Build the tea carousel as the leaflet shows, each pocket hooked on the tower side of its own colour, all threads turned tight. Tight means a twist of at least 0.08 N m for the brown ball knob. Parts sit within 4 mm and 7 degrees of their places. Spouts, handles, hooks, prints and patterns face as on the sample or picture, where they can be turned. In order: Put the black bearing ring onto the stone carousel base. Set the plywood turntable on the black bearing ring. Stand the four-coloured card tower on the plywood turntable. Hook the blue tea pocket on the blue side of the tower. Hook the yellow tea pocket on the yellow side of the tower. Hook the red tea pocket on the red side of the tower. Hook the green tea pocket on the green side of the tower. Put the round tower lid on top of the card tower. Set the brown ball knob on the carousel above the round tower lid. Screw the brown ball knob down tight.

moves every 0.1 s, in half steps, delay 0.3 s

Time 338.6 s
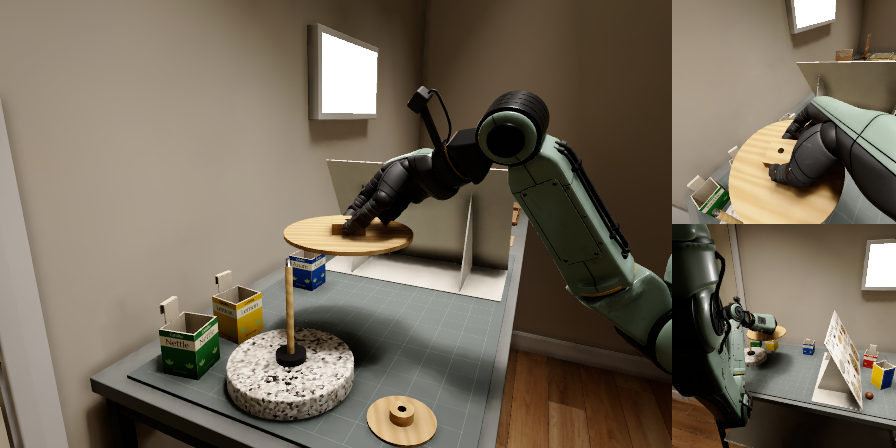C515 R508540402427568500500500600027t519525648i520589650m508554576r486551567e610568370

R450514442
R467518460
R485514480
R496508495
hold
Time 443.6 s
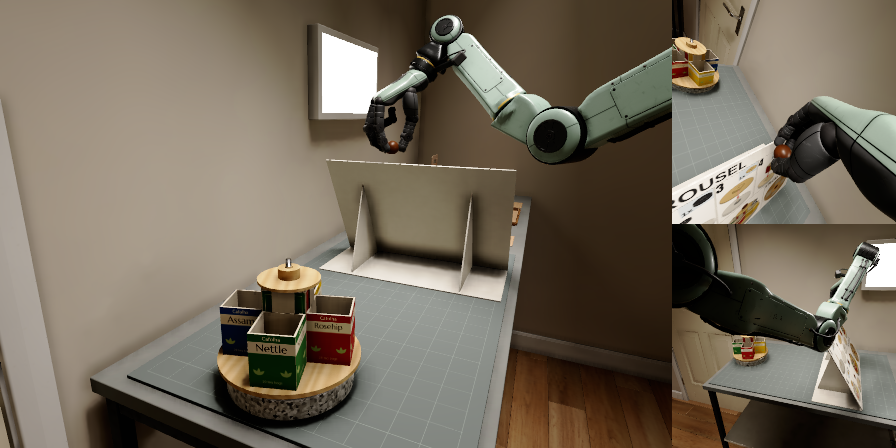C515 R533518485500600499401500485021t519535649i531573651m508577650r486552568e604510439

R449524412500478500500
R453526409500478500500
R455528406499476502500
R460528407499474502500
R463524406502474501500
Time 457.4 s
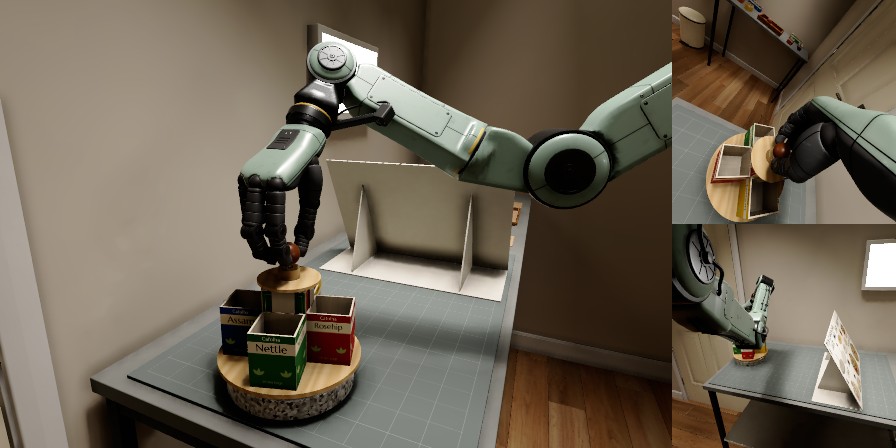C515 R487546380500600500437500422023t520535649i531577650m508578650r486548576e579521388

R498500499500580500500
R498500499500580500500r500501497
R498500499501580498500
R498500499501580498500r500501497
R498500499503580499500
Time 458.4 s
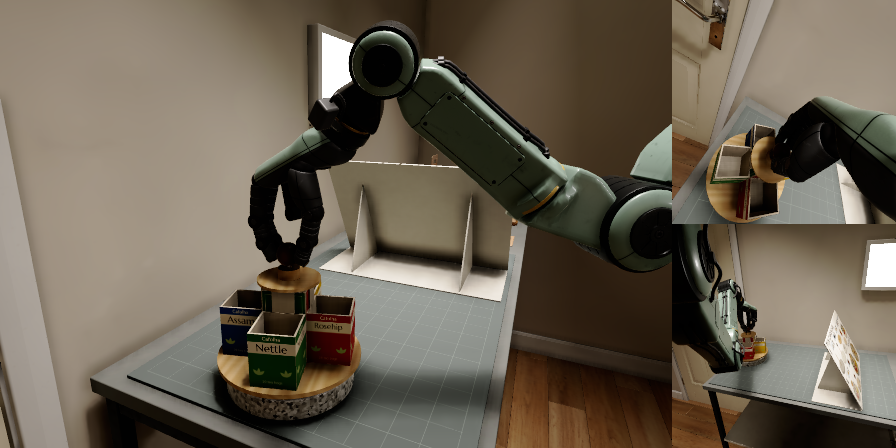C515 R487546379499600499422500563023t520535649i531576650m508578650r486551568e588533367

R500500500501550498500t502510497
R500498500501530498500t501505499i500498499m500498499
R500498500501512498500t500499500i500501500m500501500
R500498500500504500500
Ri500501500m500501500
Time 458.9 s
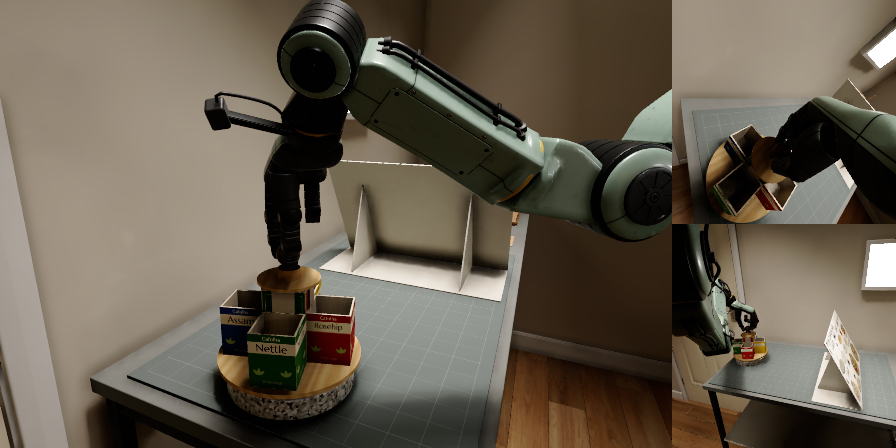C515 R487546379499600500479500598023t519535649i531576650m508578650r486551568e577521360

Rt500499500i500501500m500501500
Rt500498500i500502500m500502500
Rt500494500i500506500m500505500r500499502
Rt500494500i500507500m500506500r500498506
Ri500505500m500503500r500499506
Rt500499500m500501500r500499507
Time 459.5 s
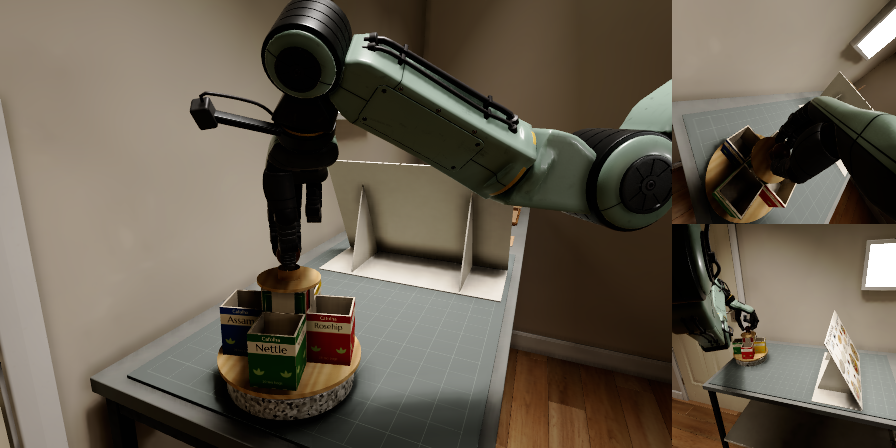C515 R487546379500600500486500599028t519532649i531579650m508580650r486551568e576519359

Rr500499506
R503500499500488500500r500499505
R503500499500472500500
R502502501500452500500r500500502
R500500500500432500500
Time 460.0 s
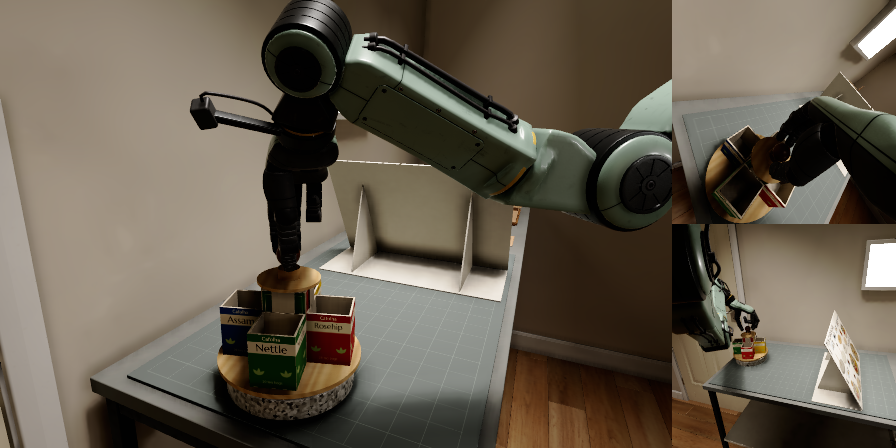C515 R487546379500600500484500599038t519527649i531585650m508585650r486549577e576519359

R502500501500420500500
R501500503500416500500
R502500501499418502500
R502500501497420501500
R501500503498420499500
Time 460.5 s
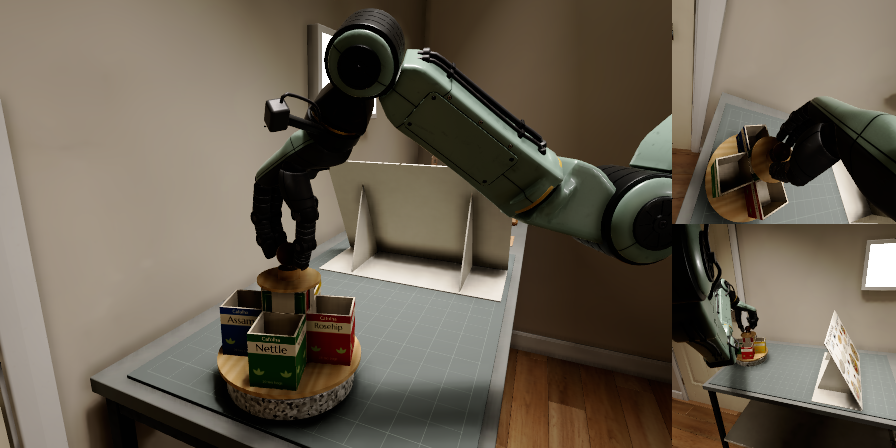C515 R487546379500600501432500573038t519527649i531585650m508585650r486549580e585529364

R501500503500420500500
R499500502497420501500
R499500502497420501500
R501498503497418501500
R501500503498418499500t500502500i500499500m500499500
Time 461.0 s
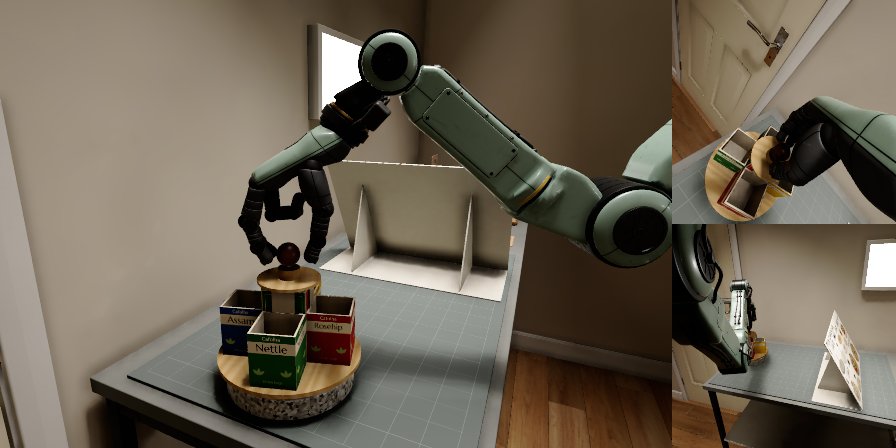C515 R487546380500600501400500504038t519527649i531585650m508585650r486549580e590534375

R499500502498418499500t500506500i500496500m500495500
R499500502498418499500t500507500i500495500m500494500
R500498500498426499500t500506500i500495500m500494500
R500498500497442498500t500506500i500494500m500494500
R500498500498464499500t500501500i500494500m500494500
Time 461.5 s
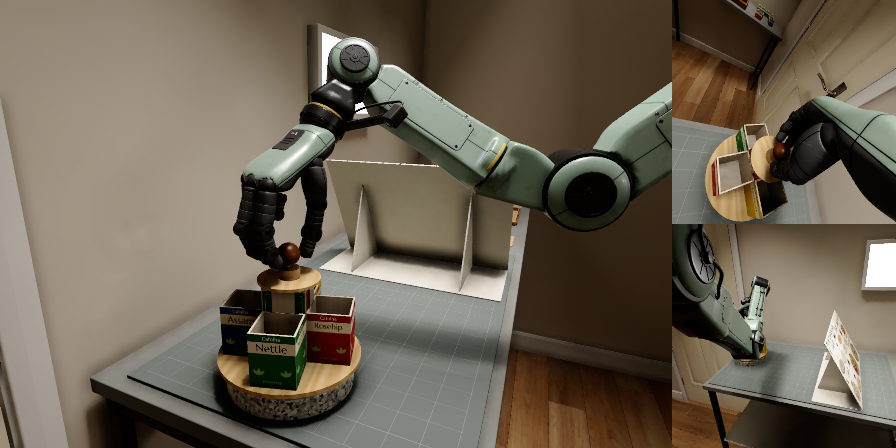C515 R487546380499600501427500431032t519531649i531583650m508582650r486549580e583526386

R500498500500484500500t500501499i500494500m500499499
R500498500500502500500t500506498i499499499m500498498
R502500501498524499500t500511497i499498499m500497498r500500498
R502500501500546500500t501515496i499497498m499495498r500500496
R500498500500566500500t501514497i499495499
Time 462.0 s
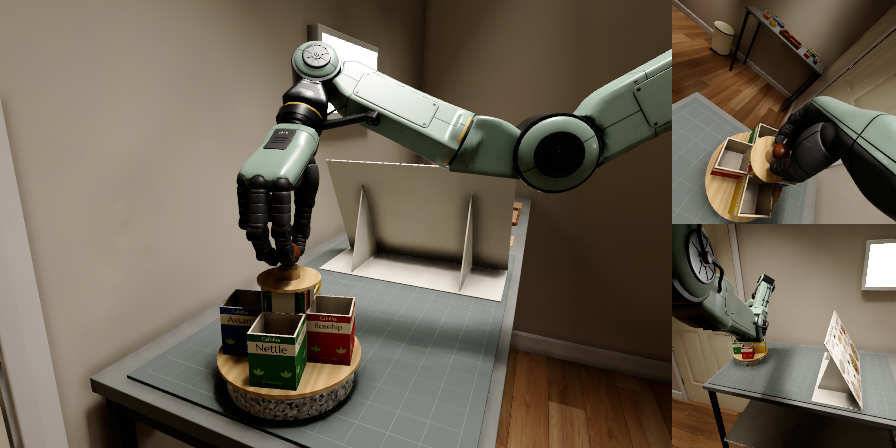C515 R487546380500600500458500409025t520532649i531576651m508577650r486549580e575514390

R501500498500578500500m499494498r500500496
R501500498500582500500t501512497r500500497
R499500497500582500500r500500497
R499500497502580501500r500501497
R501500498502580501500
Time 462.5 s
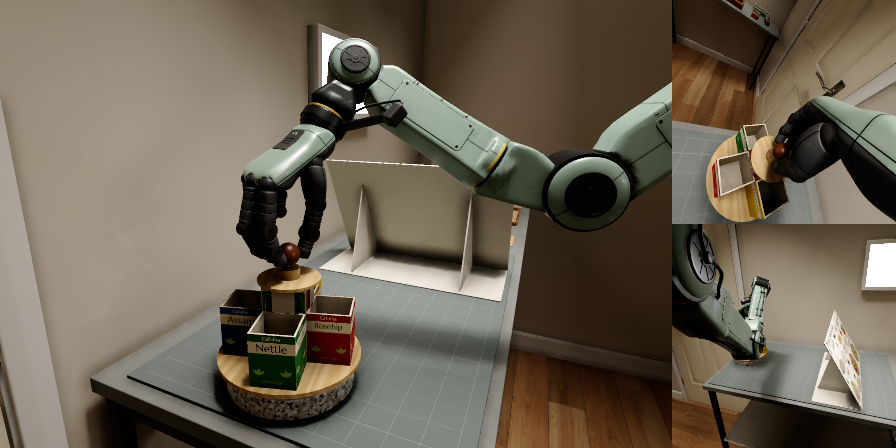C515 R487546380500600500416500446023t519535649i531577650m508577650r486549575e583526386

R499500497501580498500r500501497
R498500499501580498500
R498500499503580499500r500501497
R498500499503580499500
R498500499501582498500
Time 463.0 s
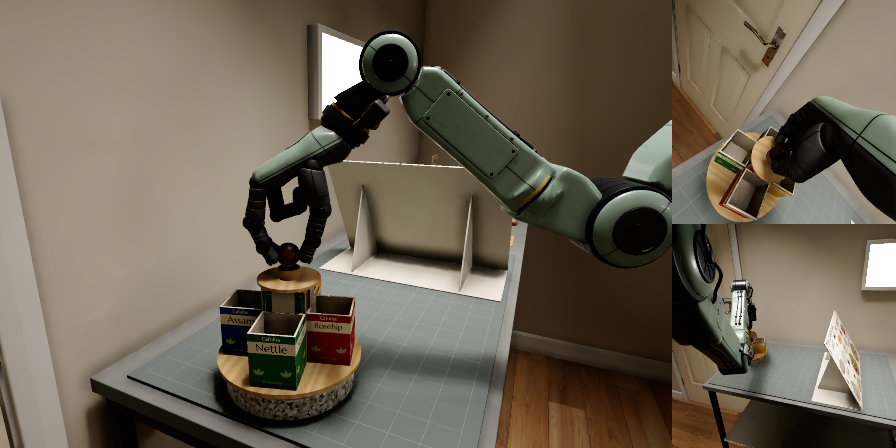C515 R487546380500600499402500521023t519535649i531577650m508577650r486550571e590535375

R498500499501582498500r500501499
R498500499501582498500
R498500499501578498500
R498498499502562497500
R500498500502542497500t501508498i500497499m500496499
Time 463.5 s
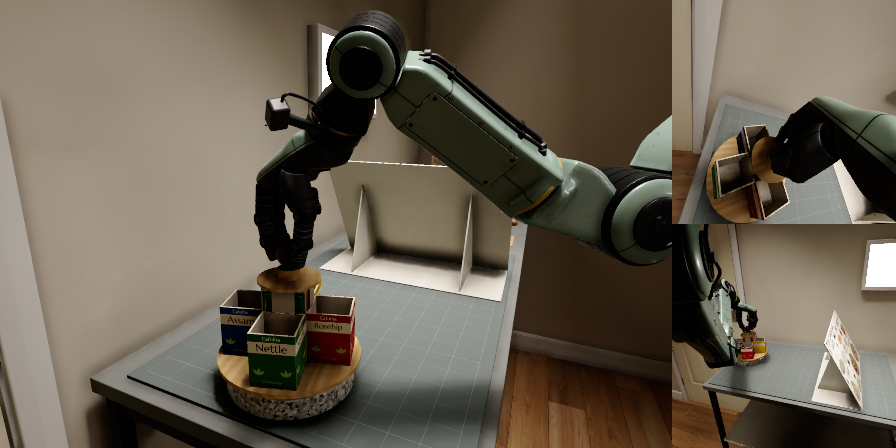C515 R487546379499600499446500584023t519535649i531577650m508577650r486551568e585530364

R500500500501522498500t500502500i500499500m500499500
Rt500499500i500501500m500501500
hold
Rt501499500i500501500m500501500
Ri500502500m500501500
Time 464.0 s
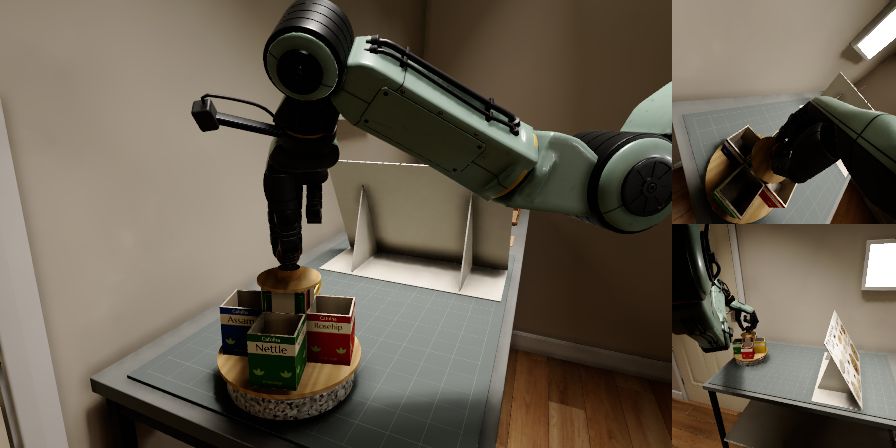C515 R487546379499600501485499599024t519534649i531577650m508577650r486552568e576519359

Rt500497500i500504500m500504500
Rt500494500i500507500m500507500r500498504
Rt500495500r500499506
Rm500503500r500499506
Ri500501500r500499507
R500498500500492500500
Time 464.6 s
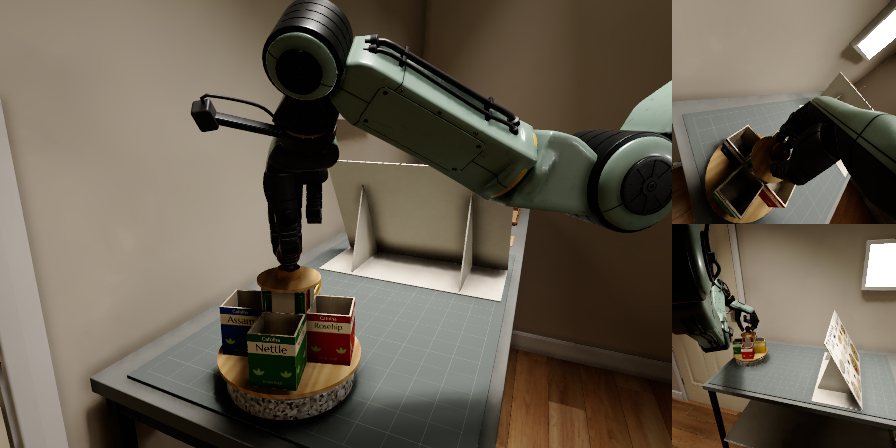C515 R487546379500600501485499599035t519529649i531583650m508583650r486550570e576519359

R500498500500476500500r500499505
R502500501498456499500
R502500501498436499500
R502500501500422500500
R502500501499418502500
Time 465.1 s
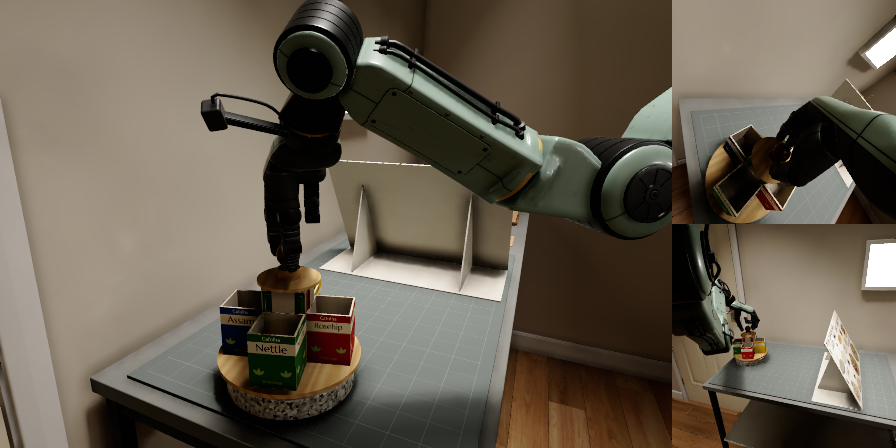C515 R487546379500600500472500596039t519527649i531585650m508585650r486549579e578521360

R502500501499418502500
R502500501499418502500
R502500501499420502500
R501500503498420499500
R501500503498420499500
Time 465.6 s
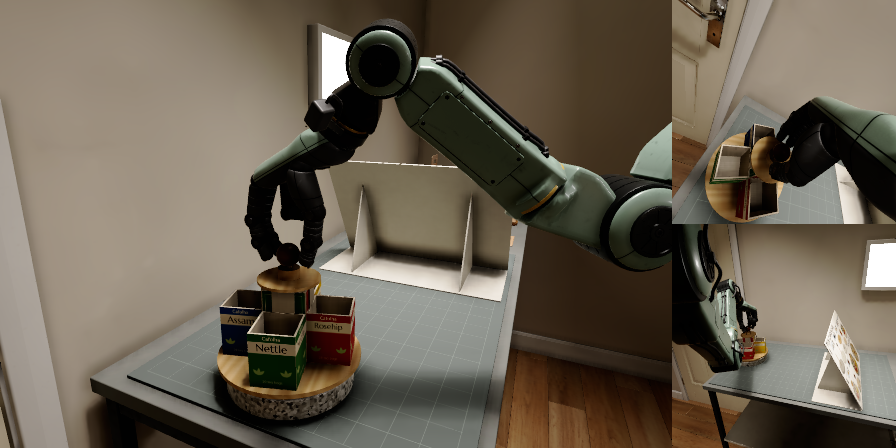C515 R487546379500600501414500551039t519527649i531585650m508585650r486549580e588533367

R499500502497420501500
R499500502497420501500
R499500502498420499500
R499500502498420499500t500504500i500495500m501497500
R499498502498420499500t500506500i500493500m501495500
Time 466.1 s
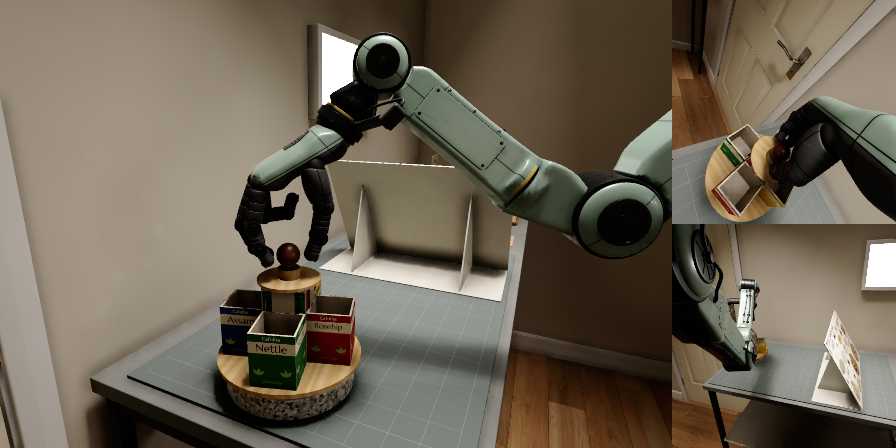C515 R487546380500600501403500476039t519527649i531585650m508585650r486549580e589533379

R500498500498424499500t500506500i500493500m500495500
R502498501498438499500t500506500i500493500m500494500
R502498501498456499500t500502500i500493500m500494500
R500498500498478499500t500500499i500498500m500494500
R500500500498498499500t500503499i500496499m500499499
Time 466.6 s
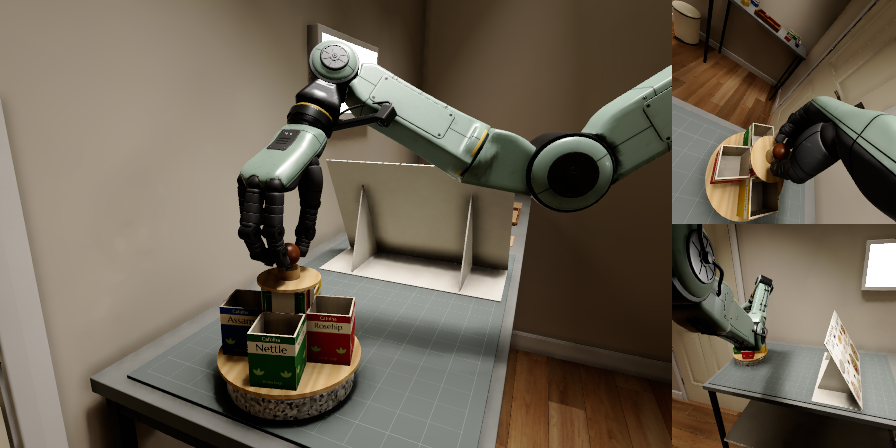C515 R487546380499600501445501416028t519532649i531578650m508580650r486549580e579520388

R502500501500518500500t501508498i499495498m500499499r500500499
R502500501500538500500t501512498i499494498m500498498r500500496
R502500501500560500500t502513497i499493498m500495498
R500500500500574500500r500500496
R501500498500580500500i498492498r500500497
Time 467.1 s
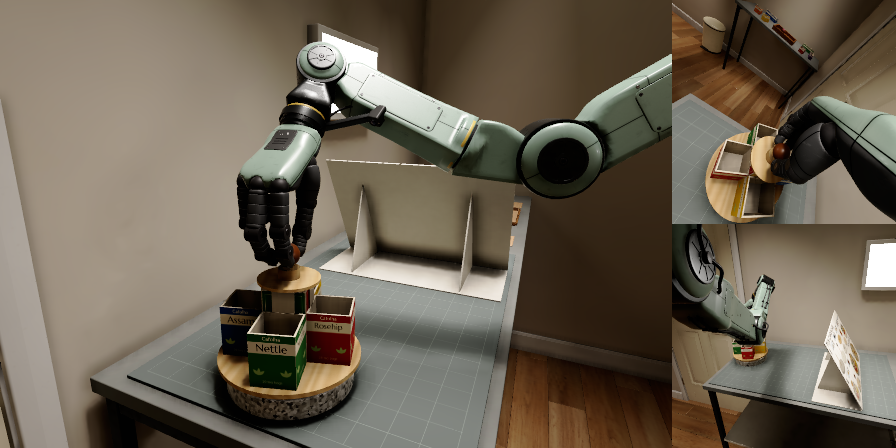C515 R487546380500600500450500414024t519533649i531576651m508577650r486549579e576516390

R501500498500580500500i498492498r500500497
R501500498500580500500r500501497
R501500498502580501500
R501500498503580499500r500501497
R499500497501580498500
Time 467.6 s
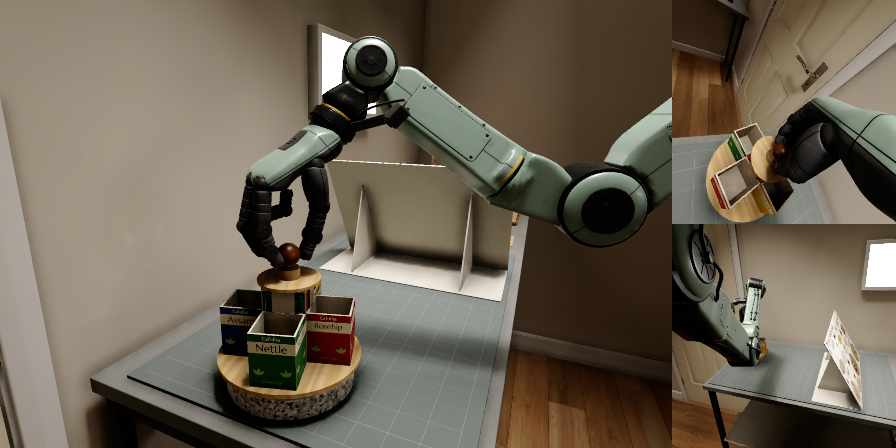C515 R487546380500600499405500469023t519534649i531576651m509577650r486549573e587530383

R499500497501580498500r500501497
R499500497503580499500
R499500497503580499500
R499500497501582498500r500501498
R498500499501584498500
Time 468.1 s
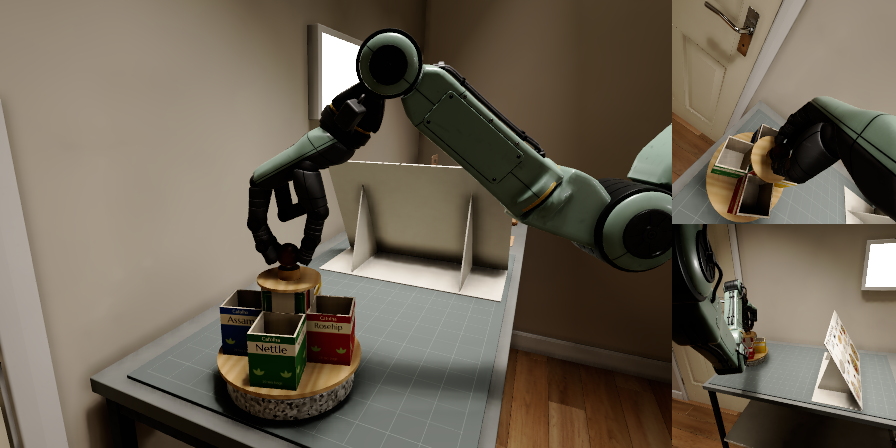C515 R487546380500600499410500545023t519534649i531576651m509577650r486551569e590534371

R498500499501580498500
R499500497501566498500
R499498497501550498500t503510498i499493498m499496499
R501498498501530498500t501504499i500497499m500498499
R501500498499510497500t500499500i500501500m501500500
